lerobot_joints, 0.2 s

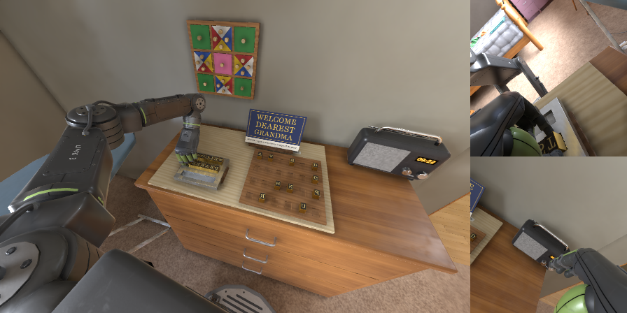R joints 116 67 -75 110 -92 96 -138, 436 -306 353, 0 0 -100, 100 0 0, 96, tips 15 -12 123, 21 106 124, 4 106 125, -13 107 122, -28 104 102. L joints 88 49 -101 66 110 -111 -156, 443 382 49, 2 -2 -100, 99 13 1, 11, tips 15 -28 124, 15 -63 125, 6 -45 63, -10 -43 56, -22 -42 51. Torso joints 406. Base. Head 24 45. Camera 97 33 533, 65 28 -71, 40 -92 0
{"right_j1.pos": 116.4, "right_j2.pos": 66.9, "right_j3.pos": -75.2, "right_j4.pos": 110.0, "right_j5.pos": -92.2, "right_j6.pos": 96.1, "right_j7.pos": -137.5, "right_grip.pos": 100, "right_thumb_x.pos": 14.9, "right_thumb_y.pos": -12.0, "right_thumb_z.pos": 123.1, "right_index_x.pos": 21.1, "right_index_y.pos": 105.6, "right_index_z.pos": 124.2, "right_middle_x.pos": 3.9, "right_middle_y.pos": 106.3, "right_middle_z.pos": 125.3, "right_ring_x.pos": -12.6, "right_ring_y.pos": 106.7, "right_ring_z.pos": 121.6, "right_little_x.pos": -28.1, "right_little_y.pos": 104.4, "right_little_z.pos": 102.2, "left_j1.pos": 87.8, "left_j2.pos": 49.2, "left_j3.pos": -100.8, "left_j4.pos": 65.9, "left_j5.pos": 109.5, "left_j6.pos": -110.7, "left_j7.pos": -155.6, "left_grip.pos": 11, "left_thumb_x.pos": 15.2, "left_thumb_y.pos": -28.3, "left_thumb_z.pos": 124.0, "left_index_x.pos": 15.3, "left_index_y.pos": -63.1, "left_index_z.pos": 125.2, "left_middle_x.pos": 6.5, "left_middle_y.pos": -44.8, "left_middle_z.pos": 63.1, "left_ring_x.pos": -10.0, "left_ring_y.pos": -43.3, "left_ring_z.pos": 55.7, "left_little_x.pos": -21.9, "left_little_y.pos": -42.1, "left_little_z.pos": 51.0, "t1.pos": 406.1, "forward.pos": 0.0, "left.pos": 0.0, "turn_left.pos": 0.0, "pan.pos": 23.5, "tilt.pos": 44.9}

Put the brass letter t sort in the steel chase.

{"right_j1.pos": 116.4, "right_j2.pos": 66.9, "right_j3.pos": -75.2, "right_j4.pos": 110.0, "right_j5.pos": -92.2, "right_j6.pos": 96.1, "right_j7.pos": -137.5, "right_grip.pos": 100, "right_thumb_x.pos": 14.9, "right_thumb_y.pos": -12.0, "right_thumb_z.pos": 123.1, "right_index_x.pos": 21.1, "right_index_y.pos": 105.6, "right_index_z.pos": 124.2, "right_middle_x.pos": 3.9, "right_middle_y.pos": 106.3, "right_middle_z.pos": 125.3, "right_ring_x.pos": -12.6, "right_ring_y.pos": 106.7, "right_ring_z.pos": 121.6, "right_little_x.pos": -28.2, "right_little_y.pos": 104.3, "right_little_z.pos": 102.2, "left_j1.pos": 87.5, "left_j2.pos": 49.2, "left_j3.pos": -100.7, "left_j4.pos": 65.8, "left_j5.pos": 109.4, "left_j6.pos": -110.4, "left_j7.pos": -155.7, "left_grip.pos": 0, "left_thumb_x.pos": 16.9, "left_thumb_y.pos": -45.4, "left_thumb_z.pos": 118.9, "left_index_x.pos": 18.1, "left_index_y.pos": -45.8, "left_index_z.pos": 119.4, "left_middle_x.pos": 6.4, "left_middle_y.pos": -44.9, "left_middle_z.pos": 63.1, "left_ring_x.pos": -10.2, "left_ring_y.pos": -43.5, "left_ring_z.pos": 55.5, "left_little_x.pos": -21.5, "left_little_y.pos": -42.1, "left_little_z.pos": 51.2, "t1.pos": 406.1, "forward.pos": 0.1, "left.pos": -0.2, "turn_left.pos": 0.0, "pan.pos": 23.5, "tilt.pos": 44.9}
